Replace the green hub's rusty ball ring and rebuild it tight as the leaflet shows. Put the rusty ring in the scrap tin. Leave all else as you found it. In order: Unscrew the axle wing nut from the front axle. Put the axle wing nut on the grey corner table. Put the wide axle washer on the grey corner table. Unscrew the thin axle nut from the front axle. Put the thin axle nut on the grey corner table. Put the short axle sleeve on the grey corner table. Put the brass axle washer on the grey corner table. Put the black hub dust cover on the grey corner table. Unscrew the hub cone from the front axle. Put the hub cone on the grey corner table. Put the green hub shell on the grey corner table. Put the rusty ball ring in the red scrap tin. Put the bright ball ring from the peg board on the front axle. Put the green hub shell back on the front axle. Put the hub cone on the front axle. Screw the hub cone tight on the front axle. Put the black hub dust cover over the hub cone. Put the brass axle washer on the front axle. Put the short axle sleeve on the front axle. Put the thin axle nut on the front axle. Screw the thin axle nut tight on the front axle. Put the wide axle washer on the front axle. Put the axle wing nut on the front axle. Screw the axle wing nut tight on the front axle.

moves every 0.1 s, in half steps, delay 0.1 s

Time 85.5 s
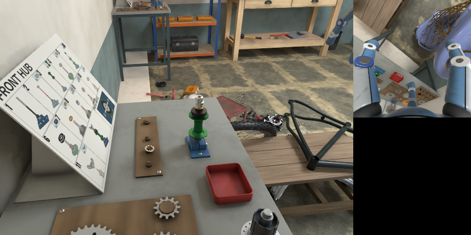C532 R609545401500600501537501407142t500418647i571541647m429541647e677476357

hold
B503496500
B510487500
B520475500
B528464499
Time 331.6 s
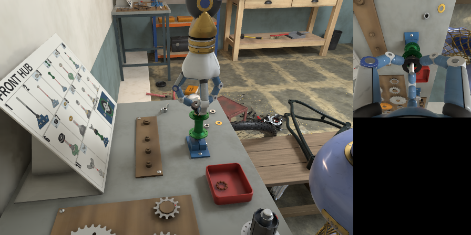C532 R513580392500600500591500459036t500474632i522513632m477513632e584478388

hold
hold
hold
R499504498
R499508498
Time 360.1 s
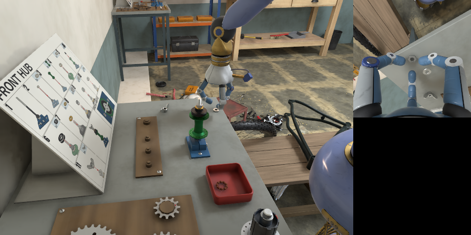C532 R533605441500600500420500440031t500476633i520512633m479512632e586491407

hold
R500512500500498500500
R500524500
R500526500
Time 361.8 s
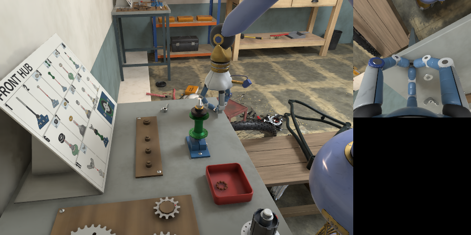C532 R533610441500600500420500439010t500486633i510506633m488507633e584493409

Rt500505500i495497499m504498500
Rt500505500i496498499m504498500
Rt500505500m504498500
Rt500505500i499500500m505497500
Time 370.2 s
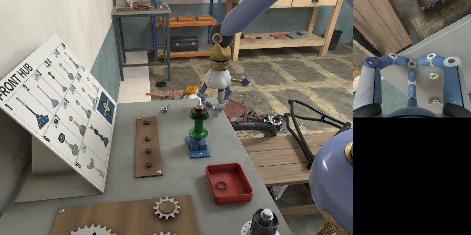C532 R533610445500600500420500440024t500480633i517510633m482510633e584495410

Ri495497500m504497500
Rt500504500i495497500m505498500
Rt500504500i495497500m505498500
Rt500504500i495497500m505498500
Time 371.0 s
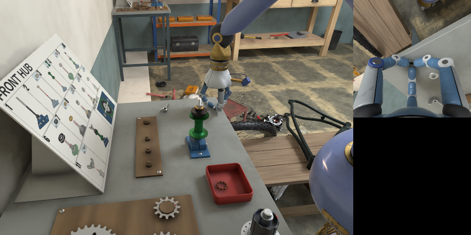C532 R533610445500600500420500440013t500484633i511506634m487507633e584495410

hold
hold
R500488500
R500478500
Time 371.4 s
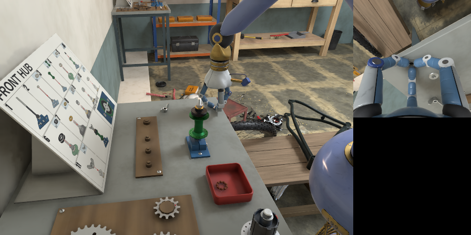C532 R533610445500600500420500440013t500485633i511506633m487507633e584495410

R500466500
R500456500500498500500e518482491
R500430500500486500500
R500402500500470500500
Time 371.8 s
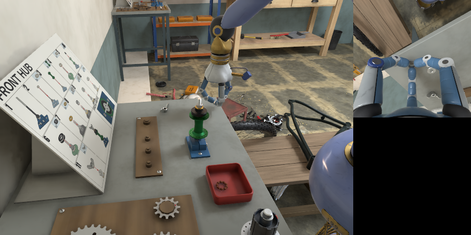C532 R533604445500600500420500440013t500485633i511506633m487507633e586492408

R500384500499448498500
R497372497499426498500
R490378476497410499500
R480390452497400499500
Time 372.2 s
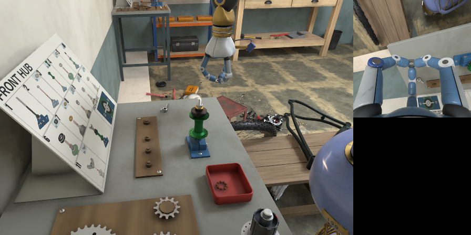C532 R532581444500600501446501416013t500485633i511506633m487507633e593484402

R468424422497396499500e518476469
R459456396497394499500e510482472
R456480382497396499500e501486476
R452488377500394500500e493490479
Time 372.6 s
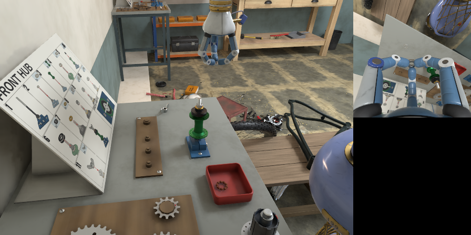C532 R527564430500600500515500401013t500485633i511506633m487507633e597478395

R451492375498400501500e488494487
R452496377497408499500
R458508392497424499500
R466522412498442501500
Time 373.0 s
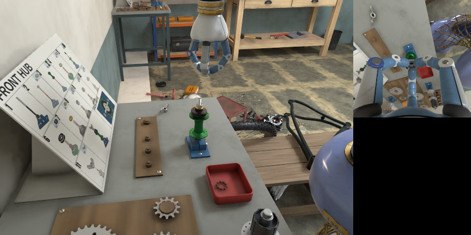C532 R518562404500600501576500435013t500485633i511506633m487507633e594476391

R481530447498466501500
R493532479
R498524496498498501500
R499514498
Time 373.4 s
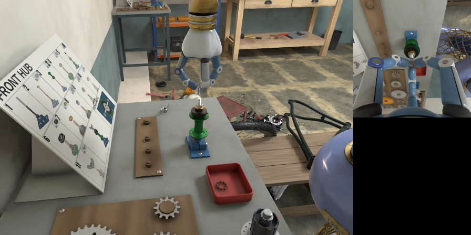C532 R513568392501600501591500459013t500485633i511506633m487507633e590478393

hold
Rt500506497m510494493
hold
hold
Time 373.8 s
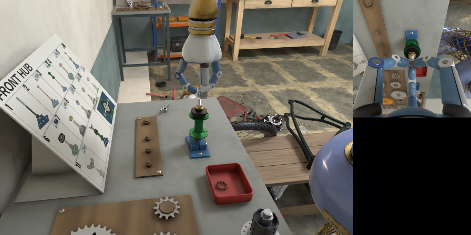C532 R513570392500600500591500459013t500485633i511506633m487507633e589479393

hold
R500504500
R500506500
R500508500
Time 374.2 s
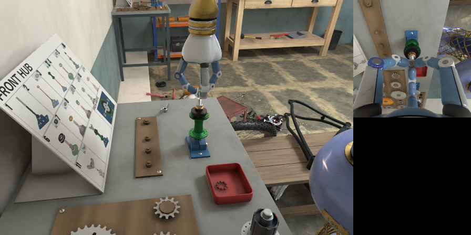C532 R513570392500600500591500459013t500485633i511506633m487507633e589479393

R500508500
R500508500
R500508500
hold
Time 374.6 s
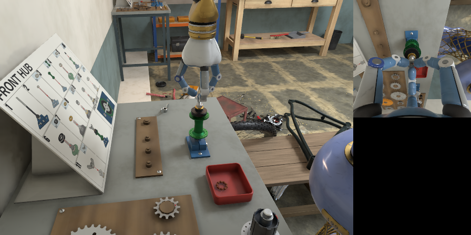C532 R513572392500600500591500459013t500485633i511506633m487507633e589479394

R500502500
hold
hold
R500508500
R500514500500508500500
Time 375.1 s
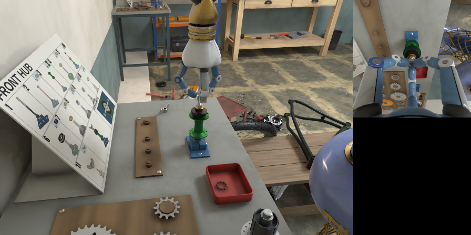C532 R513573392500600500591500459013t500485633i511506633m487507633e589479394

R500510500500548500500
R500504500500592500500
R500502500500616500500
R500502500502620499500
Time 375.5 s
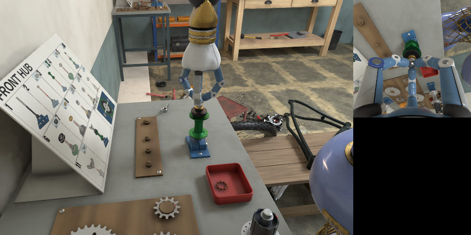C532 R513574391500600500566500425013t500485633i511507633m487507633e587478391

R498500501502620499500e491488467
R498500501500622500500
R499500503501620502500
R499500503500618500500
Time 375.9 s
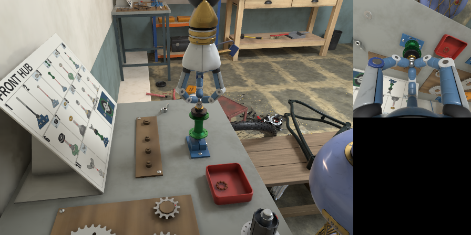C532 R513574391500600500485500401013t500485633i511507633m487508633e586475384

R499500503500620500500i489494491m509493492
R499500503500622500500
R499500503502620499500e493496483
R500500504500620500500
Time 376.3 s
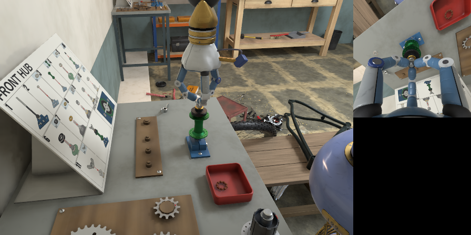C532 R513574391500600500415500447013t500485633i511507633m487508633e584474378

R500500504500618500500
R500500504500620500500
R502500504500622500500
R502500504501620502500
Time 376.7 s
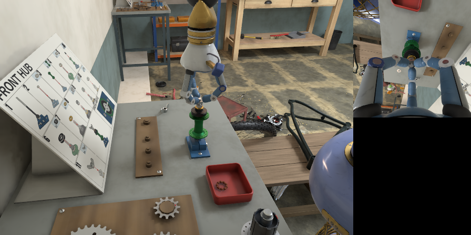C532 R513575391500600500405500530013t500485633i512506633m487507633e582473374

R502498504503620501500
R502498504500620500500e496498491
R502498504500620500500
R502498504500620500500
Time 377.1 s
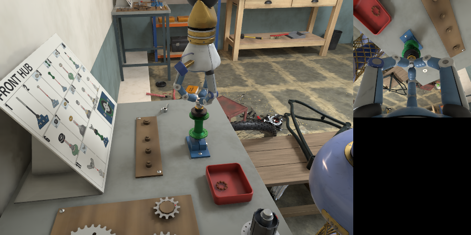C532 R513575391500600500461500592013t500484633i512506633m487507633e581472371

R503498503501620502500
R503498503501620502500
R503498503502620499500
R501498502500610500500t500505497i492497494m507496495
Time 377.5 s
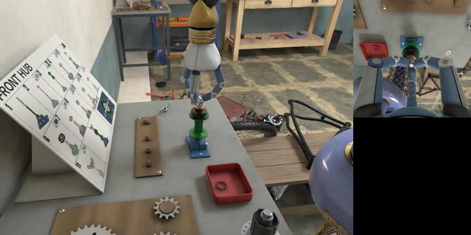C532 R513575392500600500545501589013t500484633i511506633m487506633e580472368

R501500502500568500500t500502499i497499498m503499498
R501500502500516500500t500499500i501500500m500501500
R500504500502452499500i502501500m499501500e503502512
R500508500502402499500t500498500i503501500m498501500
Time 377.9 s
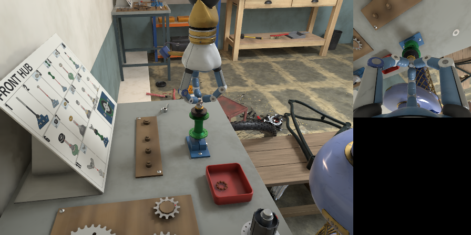C532 R513575392500600500573500568014t500483634i511506633m487507633e579472366

R500508500500378500500t500497500i503502500m497501500
R500504500499374498500t500494499i507504500m495504500
R502502499499376498500t500494499i507505500m494505500
R500500500500376500500i506504500m497503500
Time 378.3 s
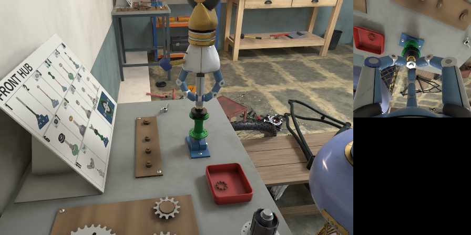C532 R513576392500600500497500600024t500478633i516509633m483509633e580472369

R500500500500376500500t500501500i502502500
R500500500500378500500t500502500e507504521
R500500500499376498500i499499500
R500500500499374498500
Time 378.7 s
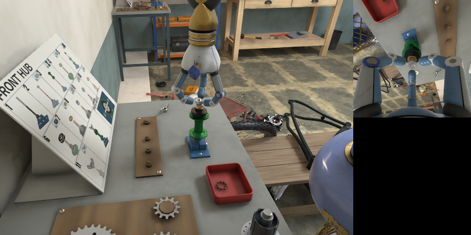C532 R513576392500600500421500561030t500477633i520512633m480511633e581473372

R499500498500374500500
R500500500500376500500
R501500502499376498500e508506525
R500500500499376498500
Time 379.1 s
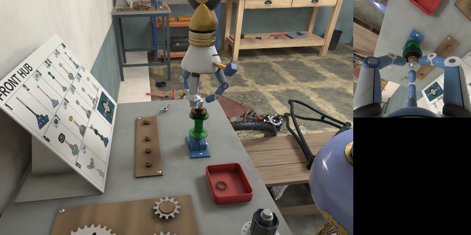C532 R513576392500600500403500476029t500478633i519511633m480511633e583473376

R500500500500376500500
R499500498500378500500e509506527
R500500500500376500500
R500500500499376498500
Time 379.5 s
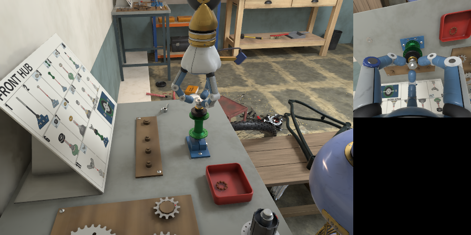C532 R513576392500600500458500409029t500478633i519511633m480511633e584475381

R502500499499376498500
R499502498500376500500e510516539
R500502500500378500500
R500500500500376500500t500502500i497499500m503499500
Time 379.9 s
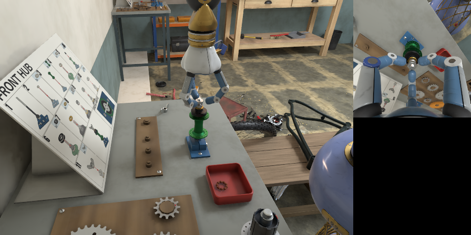C532 R513576392500600500544500410029t500478633i519511633m481511633e586477388

R500500500500376500500t500505500i495498500m505497500
R500500500497384499500
R500500500499426498500t500504500i495497500m505497500
R500500500500472500500t500504500i496497500m505497500
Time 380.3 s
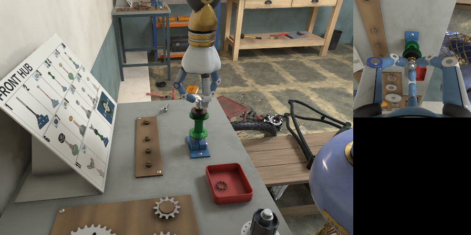C532 R513576392500600500596500473019t500482633i515509633m485509633e588481396

Rt500504500i496497500m500500499
Rt500500499i499499499m502499499
R500500500500510500500t500502497i496498496m505497496
R500500500500550500500t500504497i493496495m509495495
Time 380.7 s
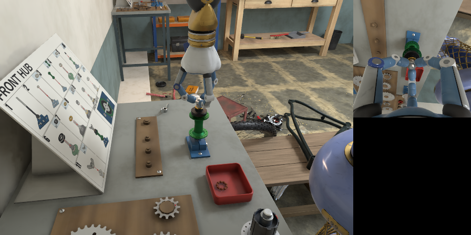C532 R513576392500600500597500478016t500484633i513507633m485508633e588482398

R500500500500596500500m508496495
R500500500501618502500t500504498e493480462
R501498502501626502500t500504497i493497495m508495495
R501498502500626500500t500505497i492497495
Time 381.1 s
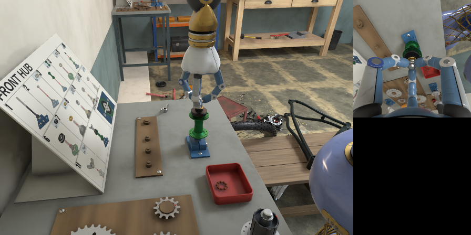C532 R513576392500600500562500422014t500484632i513507632m487508632e587479392

R499498503500624500500i491496494m509494494
R499498503500624500500
R499498503500624500500
R499498503500626500500e492492475
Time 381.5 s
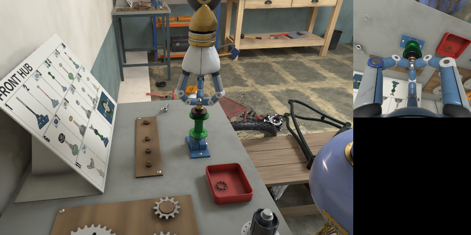C532 R513576391500600500478500402014t500485632i512507632m487508632e585476384

R501498502500626500500
R502498504500624500500
R502498504500624500500
R500498504500624500500m508493494
